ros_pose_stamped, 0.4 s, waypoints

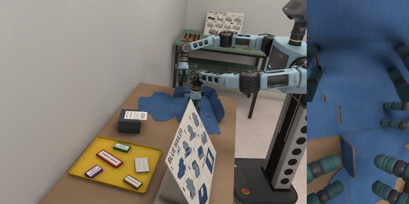R 594 -169 97, 1 50 -87, 2 87 50, 34, tips 19 -25 109, 19 25 109, -19 25 109, -19 -25 110. L 541 15 15, 0 -1 -100, 0 -100 1, 100, tips 18 57 131, 19 -59 131, -19 -59 131, -19 53 131. Base. Camera 816 1330 795, -2 -87 -49, -100 1 4
right_pose: {position: {x: 0.5945, y: -0.1689, z: 0.0973}, orientation: {x: 0.012, y: 0.967, z: 0.256, w: 0.003}}
right_gripper: {position: 0.0338}
right_thumb: {thumb_x: 0.0185, thumb_y: -0.0249, thumb_z: 0.1091}
right_index: {index_x: 0.0186, index_y: 0.0251, index_z: 0.1094}
right_middle: {middle_x: -0.0186, middle_y: 0.0246, middle_z: 0.1090}
right_ring: {ring_x: -0.0186, ring_y: -0.0254, ring_z: 0.1096}
left_pose: {position: {x: 0.5414, y: 0.0149, z: 0.0155}, orientation: {x: 1.000, y: 0.002, z: -0.001, w: 0.005}}
left_gripper: {position: 0.0998}
left_thumb: {thumb_x: 0.0183, thumb_y: 0.0573, thumb_z: 0.1315}
left_index: {index_x: 0.0186, index_y: -0.0588, index_z: 0.1306}
left_middle: {middle_x: -0.0186, middle_y: -0.0586, middle_z: 0.1306}
left_ring: {ring_x: -0.0186, ring_y: 0.0527, ring_z: 0.1313}
base: {forward: 0.0000, left: 0.0000, turn_left: 0.000}

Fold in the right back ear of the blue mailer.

right_pose: {position: {x: 0.5145, y: -0.2512, z: 0.0868}, orientation: {x: 0.004, y: 0.966, z: 0.258, w: -0.001}}
right_gripper: {position: 0.0336}
right_thumb: {thumb_x: 0.0185, thumb_y: -0.0247, thumb_z: 0.1100}
right_index: {index_x: 0.0186, index_y: 0.0253, index_z: 0.1095}
right_middle: {middle_x: -0.0186, middle_y: 0.0248, middle_z: 0.1091}
right_ring: {ring_x: -0.0186, ring_y: -0.0261, ring_z: 0.1098}
left_pose: {position: {x: 0.5412, y: 0.0142, z: 0.0040}, orientation: {x: 1.000, y: 0.002, z: 0.000, w: 0.000}}
left_gripper: {position: 0.0970}
left_thumb: {thumb_x: 0.0183, thumb_y: 0.0566, thumb_z: 0.1315}
left_index: {index_x: 0.0186, index_y: -0.0560, index_z: 0.1316}
left_middle: {middle_x: -0.0186, middle_y: -0.0564, middle_z: 0.1313}
left_ring: {ring_x: -0.0186, ring_y: 0.0563, ring_z: 0.1314}
base: {forward: 0.0000, left: 0.0001, turn_left: 0.000}
